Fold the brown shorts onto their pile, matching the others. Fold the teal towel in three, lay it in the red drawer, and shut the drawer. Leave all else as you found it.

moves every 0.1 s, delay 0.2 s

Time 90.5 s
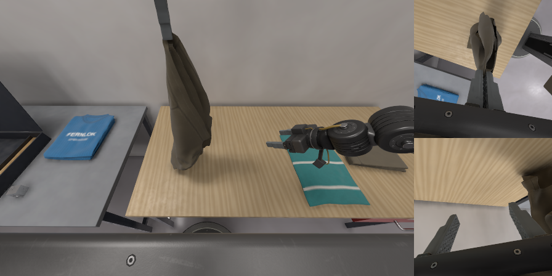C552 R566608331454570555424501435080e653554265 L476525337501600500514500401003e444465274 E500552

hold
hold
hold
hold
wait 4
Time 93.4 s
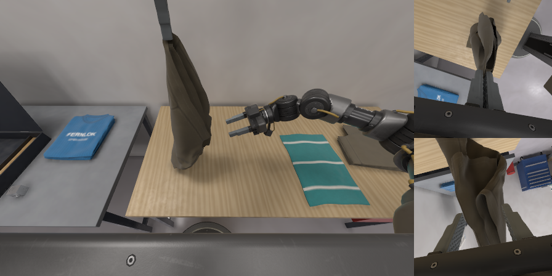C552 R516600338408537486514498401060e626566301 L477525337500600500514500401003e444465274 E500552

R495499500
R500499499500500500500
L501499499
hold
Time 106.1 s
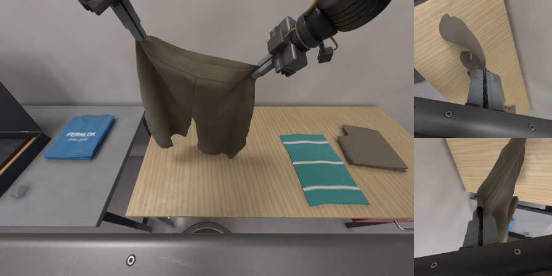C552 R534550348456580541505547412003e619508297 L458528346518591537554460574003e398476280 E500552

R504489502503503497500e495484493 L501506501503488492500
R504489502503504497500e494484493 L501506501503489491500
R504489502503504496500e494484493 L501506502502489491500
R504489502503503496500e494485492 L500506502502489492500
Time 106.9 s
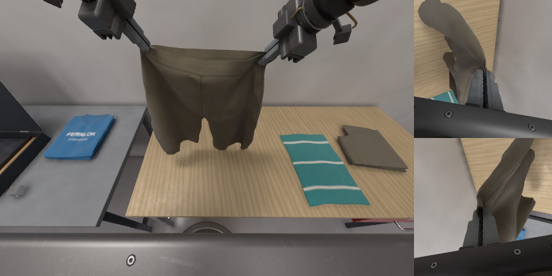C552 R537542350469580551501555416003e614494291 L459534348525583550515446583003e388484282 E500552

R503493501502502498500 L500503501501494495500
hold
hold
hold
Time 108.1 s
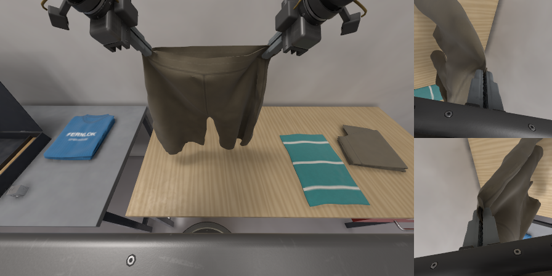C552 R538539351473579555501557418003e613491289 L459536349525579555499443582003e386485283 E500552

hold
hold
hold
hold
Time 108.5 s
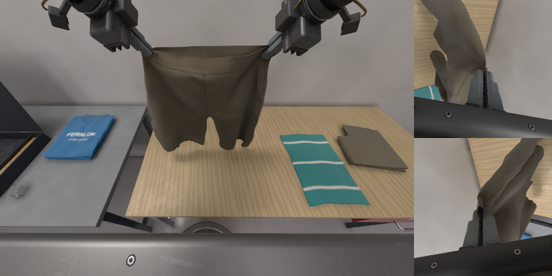C552 R538539351473579555501557418003e613491289 L459536349525579555499443582003e386485283 E500552

R500499499
hold
hold
hold
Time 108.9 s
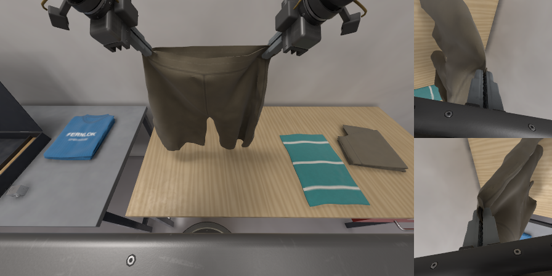C552 R538538351473579555501557418003e612491289 L459536349525579555499443582003e386485283 E500552

hold
hold
hold
hold
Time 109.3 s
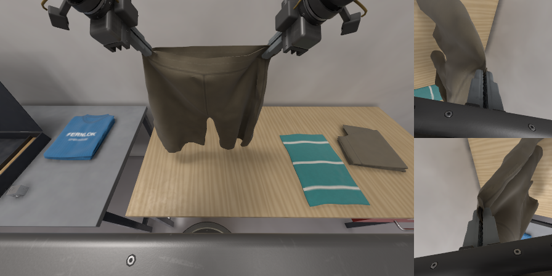C552 R538538351473579555501557418003e613491289 L459536349525579555499443582003e386485283 E500552

hold
hold
hold
hold
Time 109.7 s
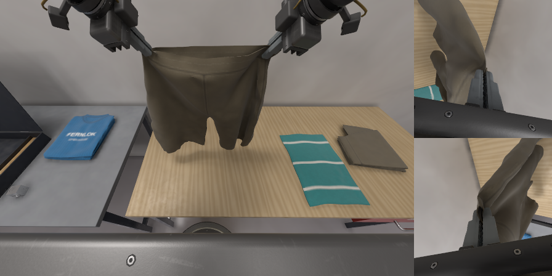C552 R538538351473579555501557418003e613491289 L459536349525579555499443582003e386485283 E500552

hold
hold
hold
hold
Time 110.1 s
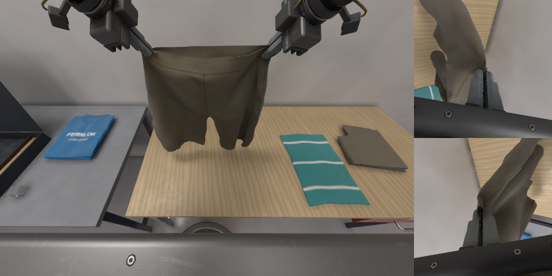C552 R538538351473579555501557418003e612491289 L459536349525579555499443582003e386485283 E500552

hold
hold
hold
hold
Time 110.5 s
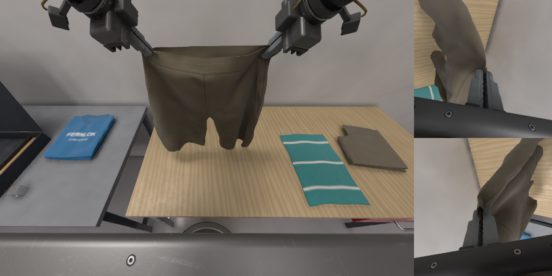C552 R538538351473579555501557418003e613491289 L459536349525579555499443582003e386485283 E500552

hold
hold
hold
hold
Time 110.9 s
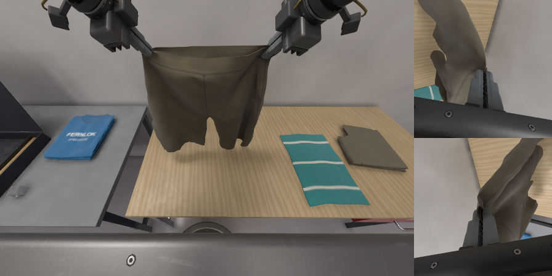C552 R538538351473579555501557418003e613491289 L459536349525579555499443582003e386485283 E500552

hold
hold
hold
hold
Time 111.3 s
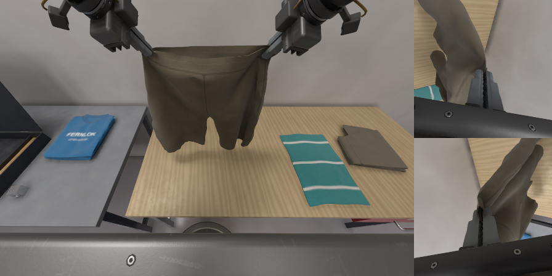C552 R538538351473579555501557418003e613491289 L459536349525579555499443582003e386485283 E500552

hold
hold
hold
hold
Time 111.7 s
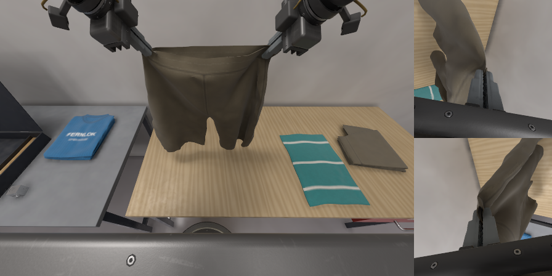C552 R538538351473579555501557418003e613491289 L459536349525579555499443582003e386485283 E500552

hold
R500500502 L499499501501500500500
R500500512502500500500 L499500511502500500500
R500501523504500500500 L499502523504500500500
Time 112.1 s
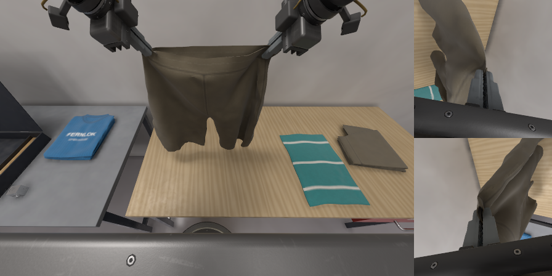C552 R538539351473579555501557418003e612491289 L459536349526579556499442582003e386485283 E500552

R501502529505500500500 L499503529505500501500
R501503530505501500500 L499503530505499500500
R501501529506501500500 L499502529505499500500
R500500527506500500500 L498501527505500500500e505506509
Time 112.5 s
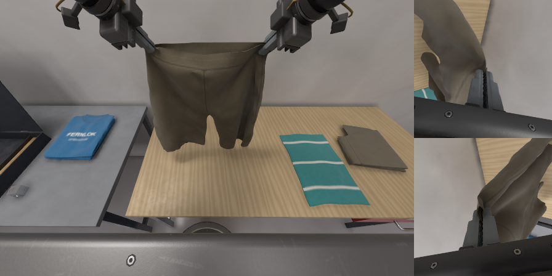C552 R538539362474576560501562422003e610494293 L459537360525576560500438578003e388488288 E500552

R500500526505500500500e496506507 L498501526506500500500e504505508
R501501527505500501500e496506508 L499501527506500500500
R501501528506500501500e496507509 L499501528505500500500
R501502529505500500500 L499502528505499500500
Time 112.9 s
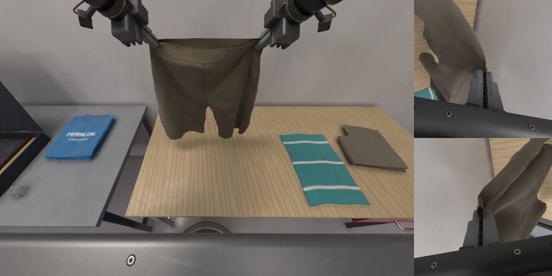C552 R538540375474571565500567426003e608497297 L458538372525571566500432574003e390491292 E500552

R501501529505500500500 L499502528505499500500
R500500527506500500500 L498502528505500500500
R500500527506500500500 L498501527505500500500
R500500527505500501500 L499501526506500500500
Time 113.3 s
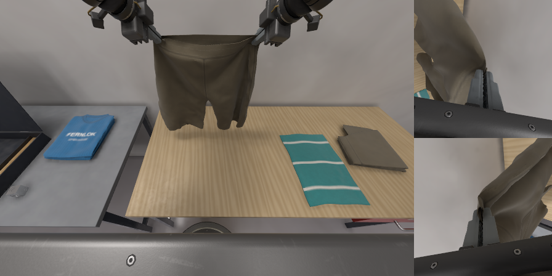C552 R539541387474566570501573431003e605500301 L457539385525567570500428569003e393495297 E500552

R501501528505500501500 L499501527506500500500
R501501528505501500500 L499501528505499500500
R501501528505501500500e491506508 L499501528505499500500e509506509
R501501527506500500500e492506508 L498501527505500500500
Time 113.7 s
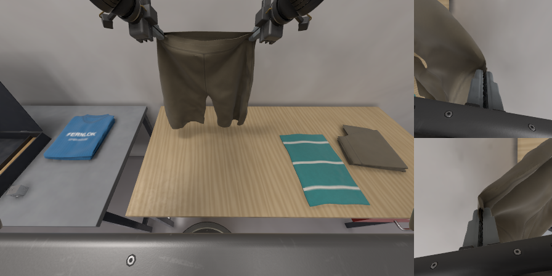C552 R539542400474562574500577436003e602504306 L457540397525562575500423564003e396499302 E500552

R501500526506500500500 L498501526506500500500
R500499525505500500500 L498501525505499500500
R500500516 L498500516503499500500
R501499505502500501500
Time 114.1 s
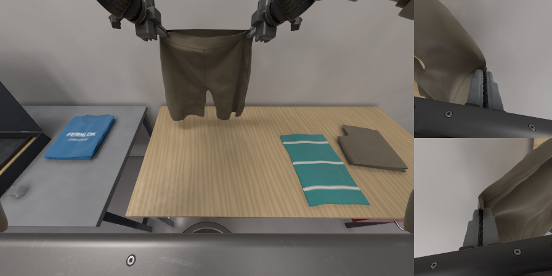C552 R539543412474556578501581442003e597508310 L457541409525557579500419558003e400503307 E500552

hold
L500498497501500500500
hold
R500499499500500500500
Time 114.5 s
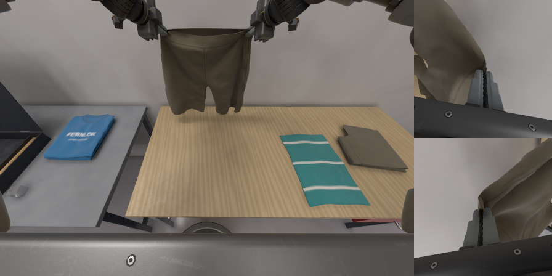C552 R539543413474555579500582443003e597508311 L457541411525555579499418557003e400503307 E500552

R500500500 L499500500
R500504496499500500500 L499504496
R500511489498500500500 L500511489498500500500
R500517485498500500500 L500517485497500500500
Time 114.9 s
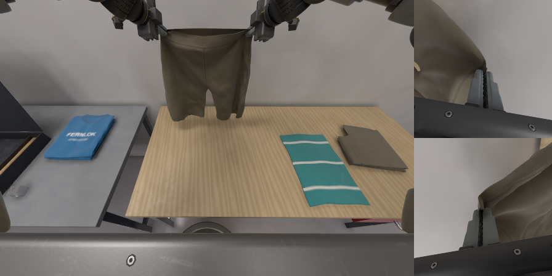C552 R539544412474556579500582442003e597508310 L456542410525555579499418557003e399504307 E500552

R500519484497500500500 L500519484497500500500
R500519484497500500500 L500520484497500500500
R500520485497500500500 L499520485497500500500
R500520485497500500500 L499519485497500500500e494502498
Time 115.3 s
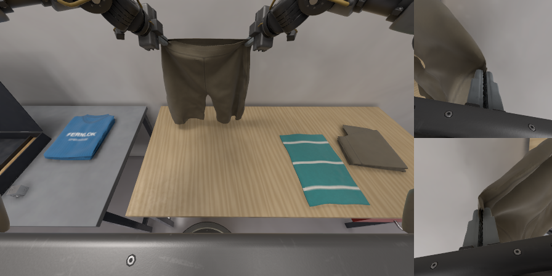C552 R538552406474559577500579439003e601511310 L457550404525559577499421561003e395506307 E500552

R500519485497500500500e507504498 L500519485497500501500
R500519483497500500500e507502497 L500519483497500501500
R500520480497499500500 L500520480497500500500
R501521478496499500500 L499521479497500500500
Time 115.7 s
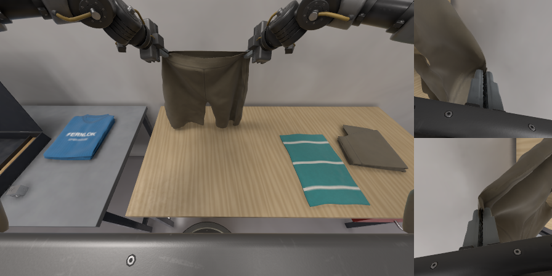C552 R538560400474562574500576436003e604513310 L457559397525562574500424565003e393507306 E500552

R500520478496500500500 L500521479496500500500
R500520478496500500500 L500521479496500500500
R501521479496500500500 L500520479496500500500
R501521479496500500500 L500520479496500500500
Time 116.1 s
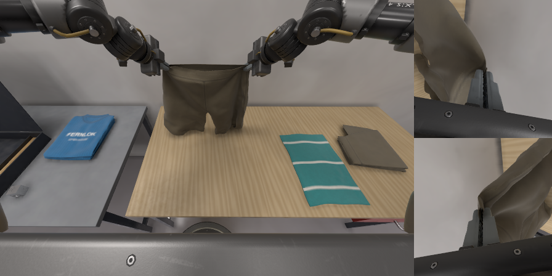C552 R538570391474566570501573432003e608516309 L457568388525566571500427568003e389510305 E500552

R501520479496500500500 L499520479496500500500e497502499
R500520478496500500500 L499521478497500500500
R500521478497500500500e504504499 L499520478497500501500
R500521478497500500500 L500521478496500501500
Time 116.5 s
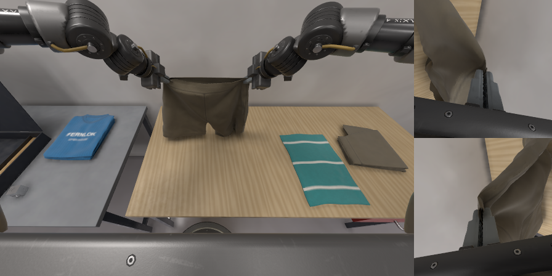C552 R539579381474570566501569428003e611519308 L457577379526569567499431572003e386512305 E500552

R500520478496500500500 L500520479496499500500
R501521479496500500500 L500521479496500500500
R501520479496500500500 L500520479496500500500
R500521478496500500500 L499521479496500500500
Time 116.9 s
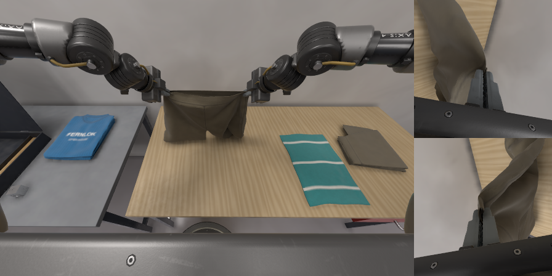C552 R539588372474573563501565424003e613521308 L457586370525573563500435576003e385515305 E500552

R500520478496500500500 L499520479496500500500
R500520479496500500500 L499520479496500500500e501504502
R500520479496500500500 L500521479496500501500
R501521478496500500500e501506501 L500520479497500501500
